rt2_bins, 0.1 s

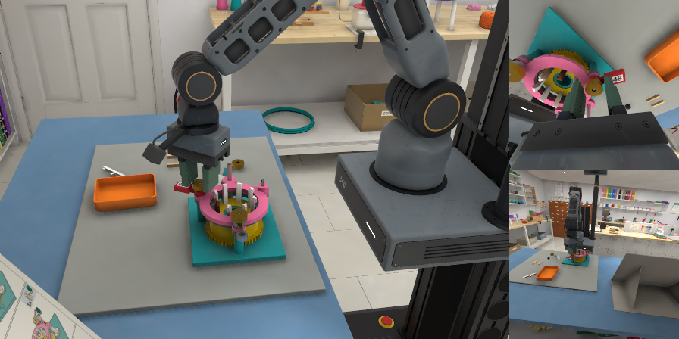R 495 65 111, 0 0 -100, 81 -59 0, 33. Base. Camera 529 799 573, -15 -84 -52, -99 16 3

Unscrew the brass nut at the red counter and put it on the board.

0 128 128 128 128 128 81 166 128 128 128
